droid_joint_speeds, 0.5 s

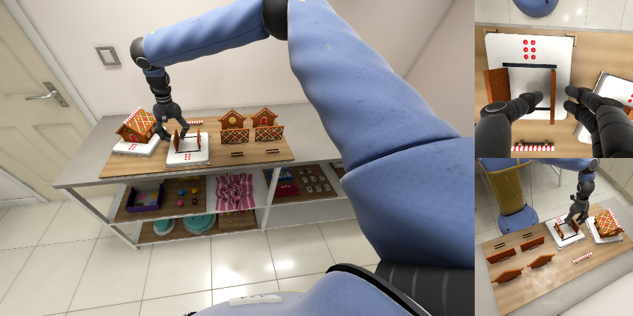R joints 109 7 -114 82 -69 21 84, 840 90 95, 1 3 -100, 16 99 3, 38, tips 0 -31 176, 15 29 178, -15 29 178. Torso joints 656. Base. Camera 137 -23 614, 67 -18 -72, -26 -97 0

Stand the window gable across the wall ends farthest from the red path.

[0.14, 0.12, -0.04, 0.04, -0.03, 0.10, 0.38, 0.74, 0.000, 0.000, 0.000, 0.000, 0.000, 0.000, 0.000, 0.000, 0.000, -0.002, 0.000, 0.000, 0.000]
